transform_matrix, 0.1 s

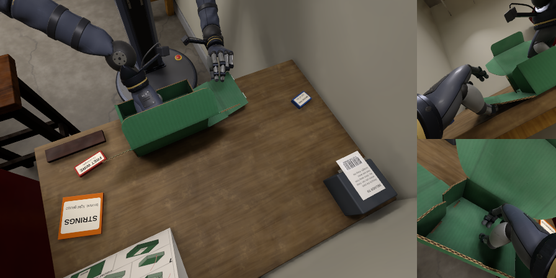R 624 -139 18, 4 17 -98, 100 -3 4, 21, tips 15 29 124, 23 64 125, 7 64 124, -10 40 66, -22 39 60. L 588 59 55, 84 -37 -40, -40 10 -91, 74, tips 15 -2 124, 24 -91 125, 6 -91 125, -10 -40 66, -21 -39 60. Base. Camera 957 -207 631, -32 23 -92, 48 87 5
right matrix: 0.021 0.999 0.039 0.624 0.984 -0.027 0.174 -0.139 0.174 0.035 -0.984 0.018; gripper: 0.021; thumb: 0.015 0.029 0.124; index: 0.023 0.064 0.125; middle: 0.007 0.064 0.124; ring: -0.010 0.040 0.066; little: -0.022 0.039 0.060
left matrix: -0.376 -0.397 0.838 0.588 -0.924 0.097 -0.369 0.059 0.065 -0.913 -0.403 0.055; gripper: 0.074; thumb: 0.015 -0.002 0.124; index: 0.024 -0.091 0.125; middle: 0.006 -0.091 0.125; ring: -0.010 -0.040 0.066; little: -0.021 -0.039 0.060
base: 0.000 0.000 0.000

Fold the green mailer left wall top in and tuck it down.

right matrix: 0.022 0.999 0.033 0.623 0.985 -0.027 0.172 -0.140 0.172 0.029 -0.985 0.006; gripper: 0.006; thumb: 0.016 0.041 0.121; index: 0.023 0.059 0.124; middle: 0.006 0.059 0.123; ring: -0.010 0.040 0.064; little: -0.021 0.039 0.057
left matrix: -0.375 -0.401 0.836 0.590 -0.925 0.097 -0.368 0.058 0.066 -0.911 -0.407 0.054; gripper: 0.073; little: -0.021 -0.039 0.059
